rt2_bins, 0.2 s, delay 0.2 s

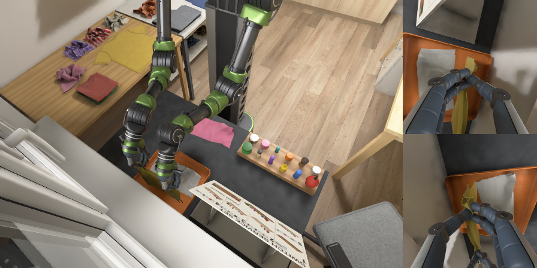R 700 43 162, 21 13 -97, -98 4 -21, 0, tips 0 -5 146, 12 9 147, -12 7 147. L 700 215 158, 21 20 -96, 96 12 23, 0, tips 0 3 146, 12 -8 148, -12 -7 146. Base. Camera 831 509 1000, -40 -34 -85, -56 83 -7

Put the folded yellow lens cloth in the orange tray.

0 124 129 118 128 128 128 255 128 128 128 128 128 128 128 128 128 123 128 118 128 128 128 255 128 128 128 128 128 128 128 128 128 128 128 128
